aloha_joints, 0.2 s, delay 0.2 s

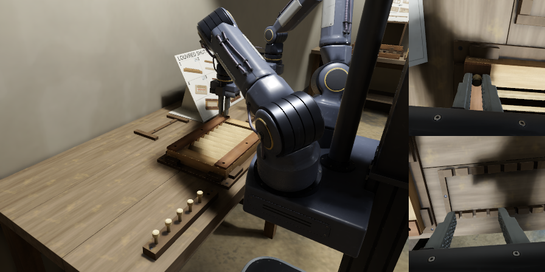R joints -21 11 -53 119 -12 44 -23, 325 -379 963, 0 0 -100, 0 -100 0, 60. L joints -36 75 22 60 -39 68 -23, 441 -213 895, 0 0 -100, -100 0 0, 13. Torso joints 540. Base. Camera -97 773 1338, 48 -76 -44, -84 -55 2
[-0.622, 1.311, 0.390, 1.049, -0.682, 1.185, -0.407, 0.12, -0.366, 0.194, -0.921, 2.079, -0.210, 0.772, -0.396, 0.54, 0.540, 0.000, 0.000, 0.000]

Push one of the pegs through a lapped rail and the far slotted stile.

[-0.619, 1.331, 0.384, 1.045, -0.686, 1.169, -0.409, 0.00, -0.365, 0.195, -0.920, 2.078, -0.209, 0.771, -0.397, 0.54, 0.540, 0.000, 0.000, 0.000]
